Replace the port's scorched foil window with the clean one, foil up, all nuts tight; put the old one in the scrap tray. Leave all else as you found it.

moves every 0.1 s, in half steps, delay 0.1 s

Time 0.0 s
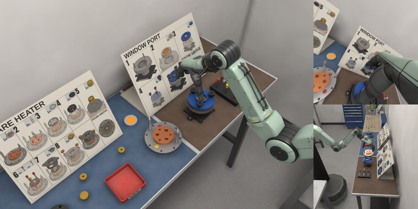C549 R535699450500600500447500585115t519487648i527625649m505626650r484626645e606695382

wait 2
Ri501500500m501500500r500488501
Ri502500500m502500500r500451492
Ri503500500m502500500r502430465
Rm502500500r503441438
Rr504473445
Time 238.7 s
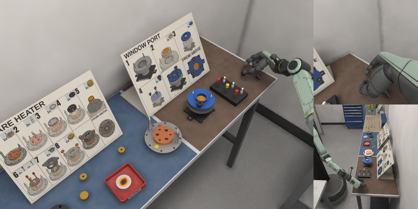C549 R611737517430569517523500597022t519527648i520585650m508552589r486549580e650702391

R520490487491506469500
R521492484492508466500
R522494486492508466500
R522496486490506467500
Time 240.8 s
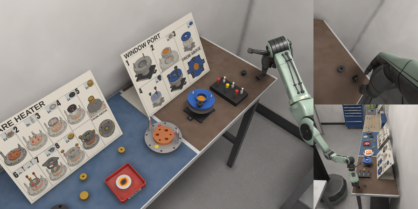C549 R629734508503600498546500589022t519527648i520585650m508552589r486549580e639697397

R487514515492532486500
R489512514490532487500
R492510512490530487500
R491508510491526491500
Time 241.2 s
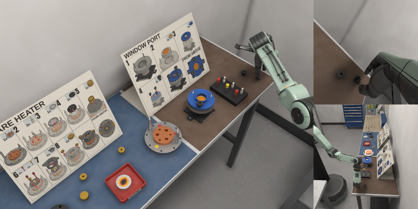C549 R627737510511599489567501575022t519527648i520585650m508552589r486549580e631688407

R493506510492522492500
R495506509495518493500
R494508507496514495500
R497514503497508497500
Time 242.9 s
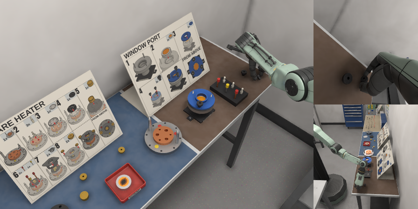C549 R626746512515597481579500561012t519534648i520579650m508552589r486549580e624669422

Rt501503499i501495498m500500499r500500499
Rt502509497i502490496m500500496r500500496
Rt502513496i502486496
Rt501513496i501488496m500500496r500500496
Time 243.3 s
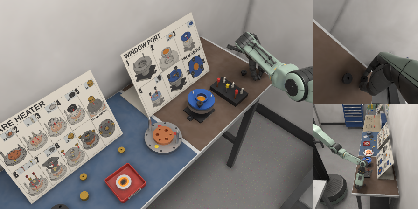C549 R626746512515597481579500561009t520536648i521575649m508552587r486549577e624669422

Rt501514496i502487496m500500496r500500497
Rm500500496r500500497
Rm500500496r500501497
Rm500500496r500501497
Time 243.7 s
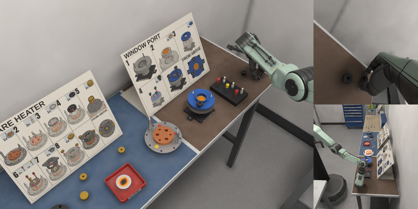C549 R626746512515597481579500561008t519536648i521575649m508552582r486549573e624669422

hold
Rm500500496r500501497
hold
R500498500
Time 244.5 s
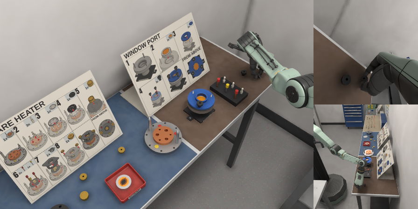C549 R626743512511598485579500561009t519536648i521575649m509554576r486551567e625674419

R503494492516496512500
R504492494520496515500
R505492491522496521500
R507488490525494522500
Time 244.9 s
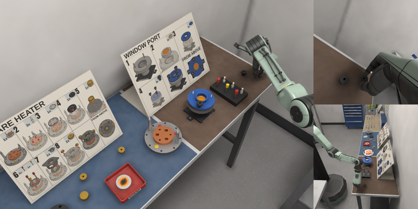C549 R626742511501600499577500563009t519536648i521575649m509554576r486551567e630687408

R506488489528494523500
R504494489528494525500
R505502491527496525500
R504508494526496524500
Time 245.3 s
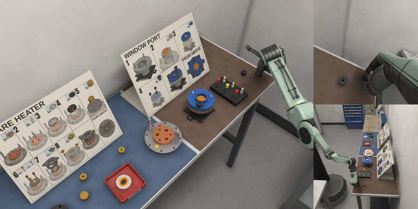C549 R626740510483597519574500567009t519536648i521575649m509554576r486551567e637699395

R504510494526496524500
R506508493527496525500
R506508493527496525500
R505508491527498525500
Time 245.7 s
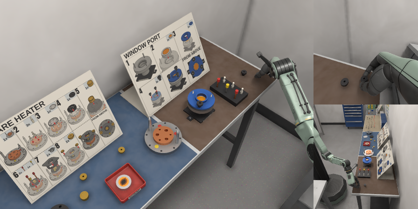C549 R627741509465586536572500569009t519536648i521575649m509554576r486551567e643706383

R505510491527498525500t503514497
R504510494525496526500
R504510494525496526500
R505512496520498520500
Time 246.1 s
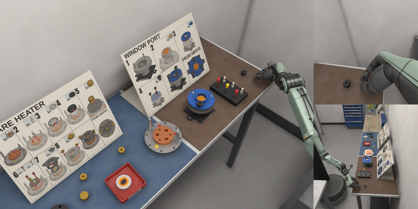C549 R626742509449570550570500571009t520536648i521575649m509554576r486551567e647710372

R503518497
R499516498
R498510501
R498506501
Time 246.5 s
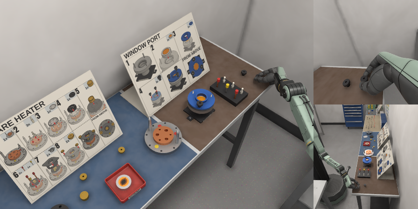C549 R627745508444563554570500571009t520536648i521575649m509554576r486551567e649712368

R500502500
hold
hold
hold
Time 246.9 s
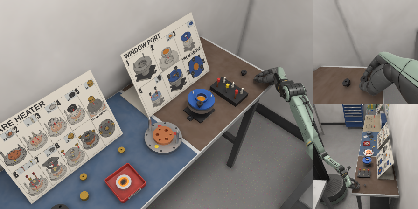C549 R627745508444563554570500571009t520536648i521575649m509554576r486551567e649712368

hold
hold
hold
hold
R499502503t501510497i501491498
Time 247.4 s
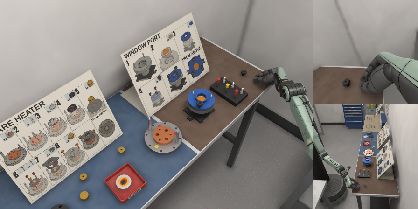C549 R627745508444563554570500571009t520536648i521575649m509554576r486551567e649712368

Rt500503499i500497499
R500500500t500499500i500501500
hold
Rt500499500i500501500
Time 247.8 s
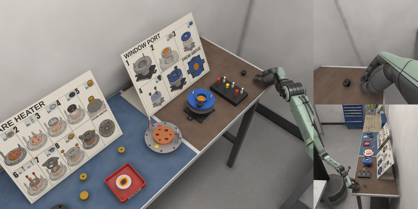C549 R627745508444563554570500571011t520535648i521576650m509554576r486551567e649712368

Rt500499500
Rt500497500i500503500
Rt500492500i499507500m500499504r500498504
Rt500494500m500498508r500497507
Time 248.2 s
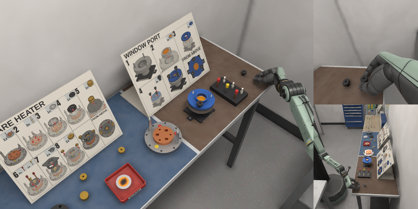C549 R627745508445563554570500571013t520533649i521578650m509554576r486551567e649712368

R500500500t499496500m500498509r500498509
Rm499499508r500499507
Rm499500503r500500505
Rm500500503r500500503
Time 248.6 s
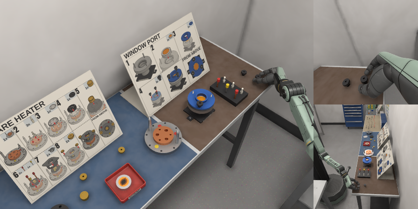C549 R627745508445563554570500571021t520527649i520584650m508552586r486548576e649712368

Rm500501503
hold
hold
R500492500
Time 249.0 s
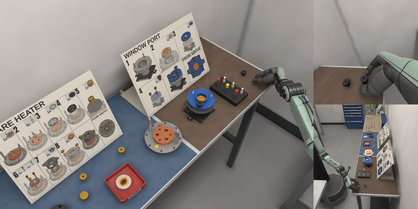C549 R627745508445563554570500571022t519527649i520585650m508552589r486548579e649712368

R500484500
R500476500496496495500
R499470503491492491500
R499466503490490487500
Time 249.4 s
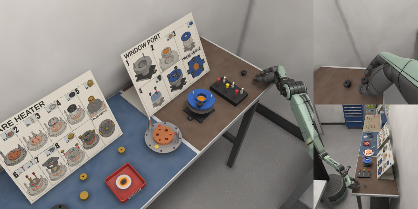C549 R627743508445564554570500572022t519527649i520585650m508553589r486548579e649712369

R499470503488490488500
R500480504486484484500
R498490505484478479500
R497494503483476477500
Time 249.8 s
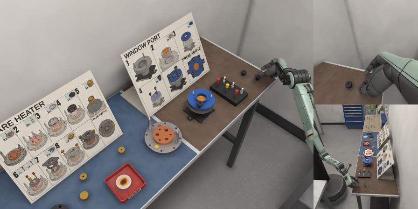C549 R627737509448574542562500578022t519527649i520585650m508553589r486548579e649710374

R497494503483476477500
R497494503484476474500
R497494503486476473500
R497496503489476474500
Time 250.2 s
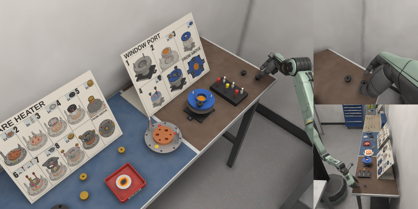C549 R626736508457587523547500588022t519527649i520585650m508553589r486549579e648706383

R495496502489476474500
R495494502490476472500
R495496502492476471500
R494496501492476473500
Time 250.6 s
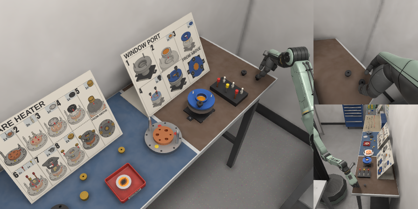C549 R626736508473596509530500595022t519527649i520585650m508553589r486548579e646703390

R494496501494476472500
R494498501496476471500
R496498500498478475500
R498498501498486486500
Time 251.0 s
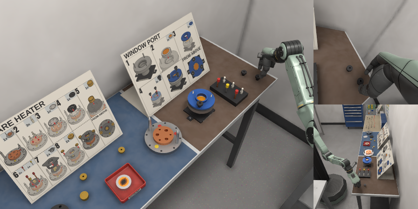C549 R626735508493600501512500599022t519527649i520585650m508553589r486548579e643700395

hold
hold
hold
Rt500496501i500506502m500500505
Rt500484502i500519502m499505525
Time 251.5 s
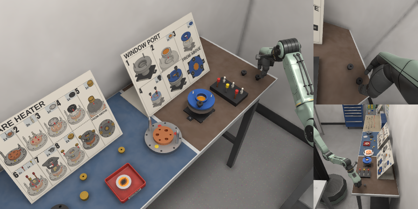C549 R626735508499600500506500600022t519527649i520585650m508553589r486548579e643699396

Rt500471501i507531501m498531550
Rt500467498i507531498m498562552
Rt500475497i507521497m500560532
Ri505510498m503543509
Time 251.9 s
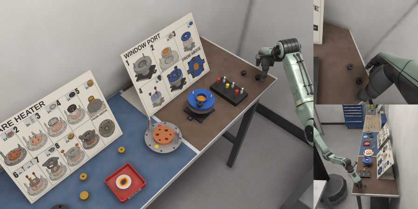C549 R626735508499600500506500600079t519500650i525616651m505581641r486548579e643699396

Ri504503499m502519500
hold
hold
Rt500505501i500501500m500499500
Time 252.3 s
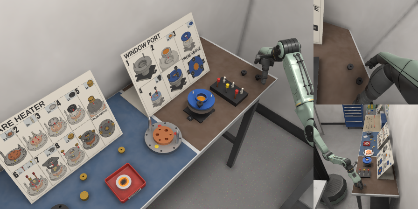C549 R626735508499600500506500600115t519487647i530622650m508625650r486548579e643699396

Rt500509501i500498499m500495500
Rt500511501i500494500m500492500
Rt500511500i500491499m500490500
Rt500511500i500491500m500490500
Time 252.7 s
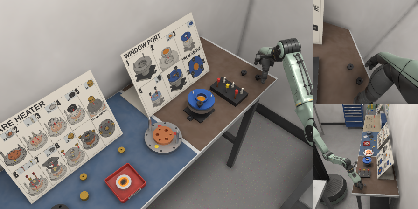C549 R626735508499600500506500600101t519497649i530617650m508619650r486548579e643699396

Rt500511500i500490500m500489500
Rt500511500i500490500m500489500
Rt500511500i500489500m500489500
Rt500511500i500489500m500489500
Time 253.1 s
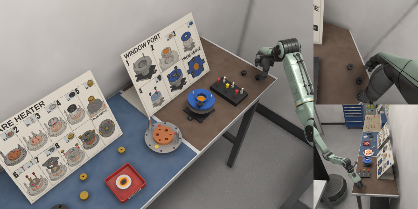C549 R626735508499600500506500600074t519511649i530604650m508605650r486548579e643699396

Rt500510500i500489500m501489500
Rt500509500i500489500m501489500
Rt500508500i500490500m500489500
Rt500501500i500495500m500495500
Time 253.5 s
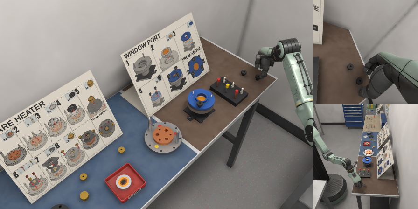C549 R626735508499600500506500600048t519523649i530590650m509591650r486548579e643699396

Rt500502500i500496500m500495500
Rt500499500i500499500m500499500
Rt500505499i500497499m500497499r500500499
Rt500501500i501500500m500499500r500500501
R500504500t500502500i500499500
R500510500t501506499i500497499m500497499r500500498
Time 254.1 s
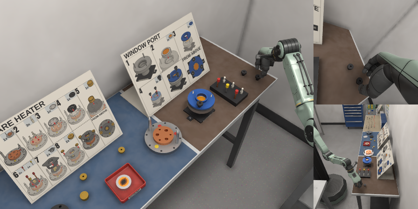C549 R626735508499600500506500600038t519527648i531584650m508585649r486548579e643699396

R499512498t500501500i500501500m500500501r501500500
R500512500i500501500m500501500
R500508500i500502501r500500501
R500504500
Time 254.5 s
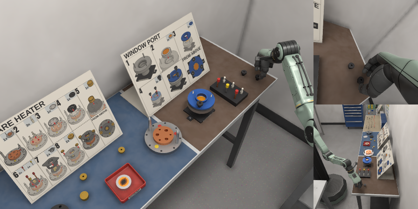C549 R626738508499600500506500600036t520529648i531584650m508584650r487548579e643699395

hold
hold
hold
R497514503t500502500i500498500m500498500
R493526505m500499500
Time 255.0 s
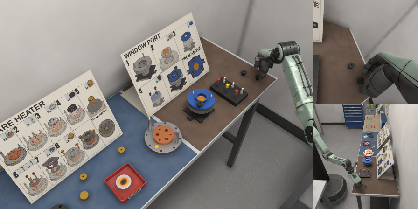C549 R626738508499600500506500600037t520528648i531584650m508585649r487548579e643699395

R495528504t500507499i500496499m500497499r500500498
R498522501t500501500i500499500m500499500r500500501
R500512500502500499500t500504500i500498500m500498500r500500499
Rt500497501i500501501m500500501r500500501
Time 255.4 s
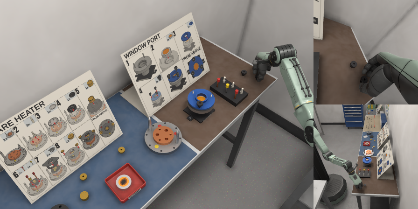C549 R625743509499600500506501600031t520532648i531581650m508583649r487549578e643699395

Ri500501500
R500500500t500500501i500498500m500499500
Rt500505500i500494500m500495500
Rt500506500i500495500
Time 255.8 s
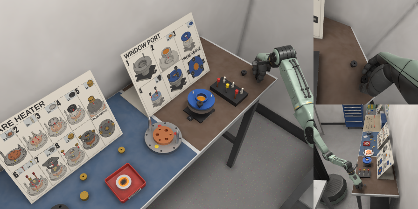C549 R625744509500600500506500600031t520531649i531581650m508582650r487548579e643700395

Rt500506500i500494500m500495500
Rt500505500i500496500m500495500
Rt500502499i500499499m500499499
Rt500507497i500497498m500497498r500500498
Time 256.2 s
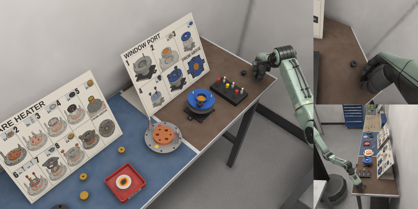C549 R625744509500600500506500600019t520537649i531574650m508576650r487548579e643700395

Rt501513495i499495498m499495497r500500496
Rt501514496i499494499m499493498
R500502500r500500496
R500504500r500500497
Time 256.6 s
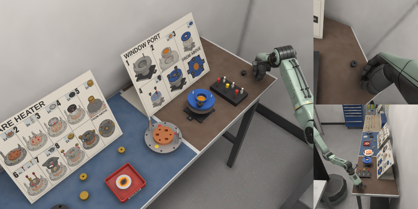C549 R625744509500600500506500600017t520539648i531574649m508577649r487549576e643700395

Ri499495498m500493497r500500497
Rr500501497
hold
Rr500501497
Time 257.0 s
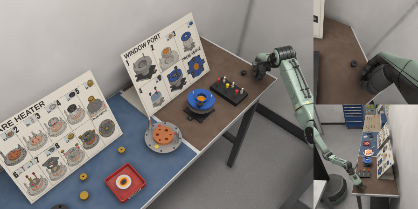C549 R625744509500600500506500600016t520539648i530573649m507576649r487549572e643700395

R500500500
R500486500t500512497r500501497
R500468500
R500444500500496500500
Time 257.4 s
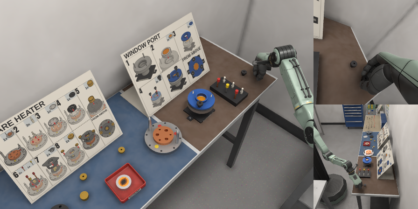C549 R625742509500600500506500600016t520539648i530573649m507576649r487550568e643700395

R500422500500494500500r500501499
R497406499500490500500
R491402495497488499500
R471420478497488499500
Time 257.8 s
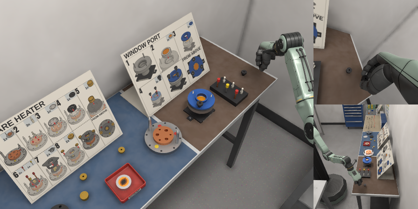C549 R625725509500600501500499600016t520539648i530573649m508576649r487551567e643698398

R445446461498488501500
R426472447500488500500
R417490440500488500500
R414500439498488501500
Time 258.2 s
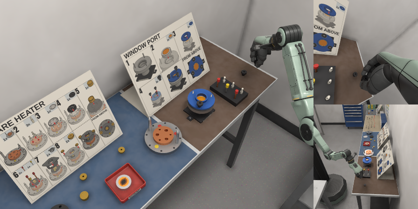C549 R612715500500600501491499600016t520539648i530573649m508576649r487551567e639698397

R414500439497488499500
R416502439497488499500
R416502439498488501500
R414500439499488503500
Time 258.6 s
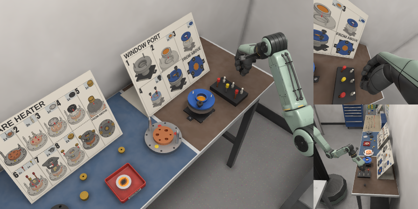C549 R593715487501600500482500598016t520539648i530573649m508576649r487551567e632701390

R416500439498488501500
R417498440500488500500
R417500440500488500500
R420504443498488501500
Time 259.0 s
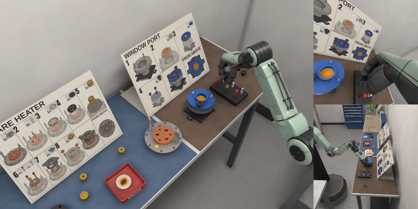C549 R575715473500600501474499596016t520539648i530573649m508576649r487551567e627703384

R430508450498488501500
R455516467498490501500
R479520483498492501500t499512496
R493514494
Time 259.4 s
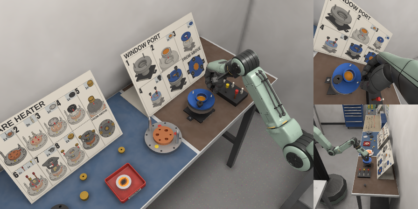C549 R562718464501600500466500594016t520539648i530573649m508576649r487551567e622703379

R497506499
R500502500501500502500
hold
R500500500
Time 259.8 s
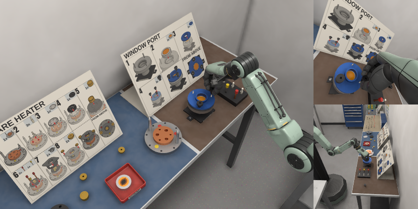C549 R561719464500600500465500594016t518539648i530573649m508577649r487551567e623704378

hold
hold
R497504499
R497510497
R498514496
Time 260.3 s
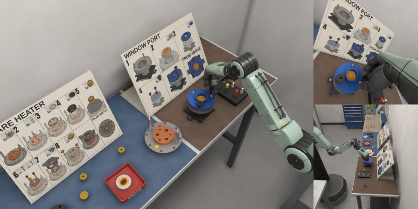C549 R561720464500600500465500594016t518539648i530573649m508577649r487551567e623704378

R499514498
R500512500
R500512500
hold
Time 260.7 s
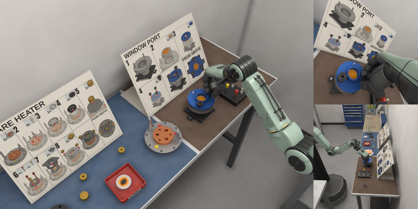C549 R561723463500600500465500594016t518539648i530573649m508577649r487551567e623705377

R500502500t502513496i499497499
hold
hold
hold
R499500503500514500500
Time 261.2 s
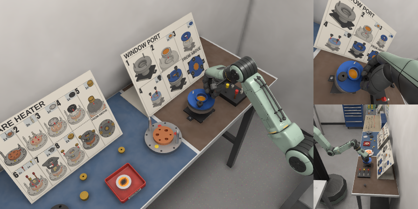C549 R561723463500600500465500594016t519538648i530572649m508576649r487551567e624705376

R499502503500530500500
R499502503500536500500
R499500503500536500500
R499502503499536498500
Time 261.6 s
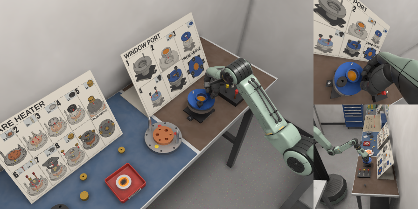C549 R561723463499600500485500599016t519538648i530572649m508576649r487551567e622704376

R499502503499536498500
R499500503500536500500
R501500502500538500500
R501502502499538498500
